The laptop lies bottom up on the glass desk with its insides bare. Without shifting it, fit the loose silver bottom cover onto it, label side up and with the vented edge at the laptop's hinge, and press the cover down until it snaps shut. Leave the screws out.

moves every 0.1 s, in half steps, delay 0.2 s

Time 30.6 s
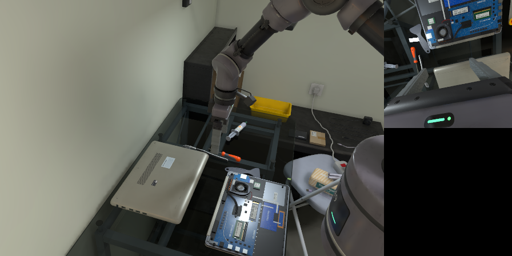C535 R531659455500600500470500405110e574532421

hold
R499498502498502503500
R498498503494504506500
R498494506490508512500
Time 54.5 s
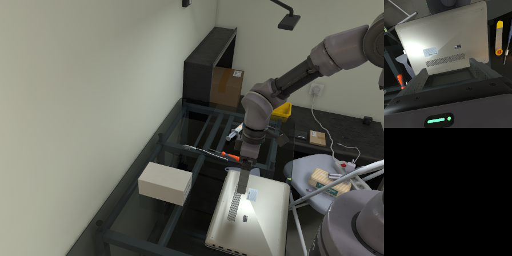C535 R551671426500600500470500405110e599547395

hold
hold
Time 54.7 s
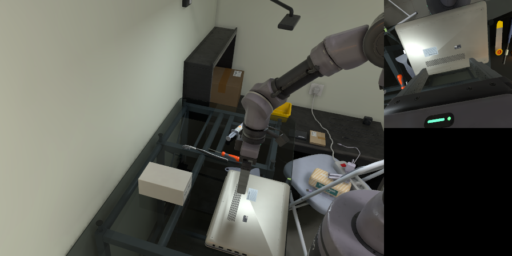C535 R550671426500600500470500405110e599547395

hold
hold
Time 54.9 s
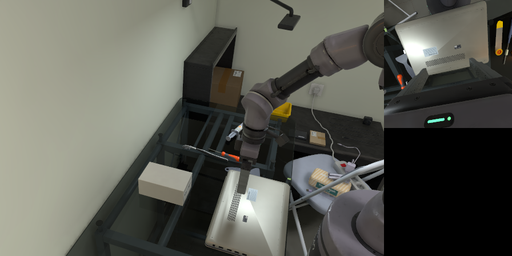C535 R550671426500600500470500405110e599547395

hold
hold
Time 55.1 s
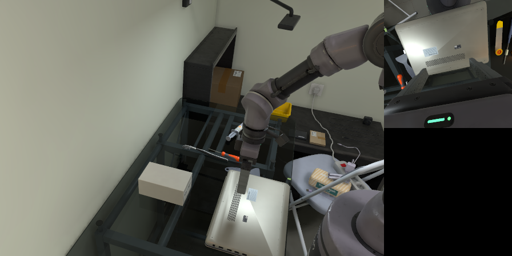C535 R550671426500600500470500405110e599547395

done
